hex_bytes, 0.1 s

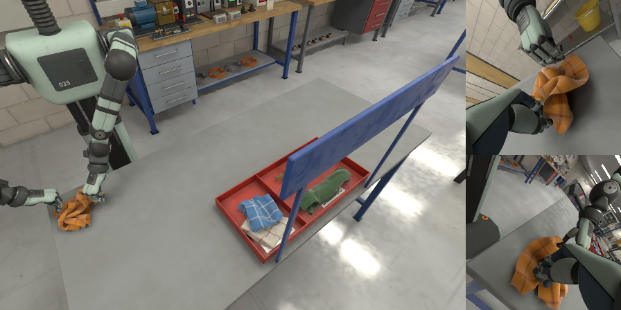R -639 730 456, -1 100 -1, 85 1 53, 0, tips 12 41 104, 18 41 105, 4 39 105, -10 38 102. L -510 741 500, 0 100 0, 30 0 95, 0, tips 11 -37 104, 18 -39 104, 3 -37 105, -11 -38 102. Base. Camera 770, -1 72 69, 100 1 0

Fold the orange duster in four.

7FF7FD7DD800800800FFF7E773B85A80B8728387FA84981E80081A8007FB8027E97FE80E801FFF800800800800800800800800800800800800800800800
